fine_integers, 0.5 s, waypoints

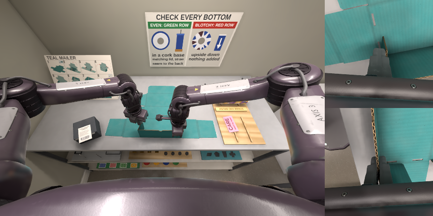R 408 -71 79, 0 0 -100, 100 -2 0, 3. L 462 128 88, -1 -3 -100, -30 -95 4, 0. Base. Head 0 54. Camera 130 0 705, 58 0 -82, 0 -100 0
40787,-7057,7868,22449,21977,-38,255,46164,12807,8815,30694,-4742,-52,0,0,0,0,-8,9506

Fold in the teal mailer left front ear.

40793,-7202,8065,22632,22132,360,11,51036,18741,9402,29267,-786,116,4560,-10,5,-2,-9,9504
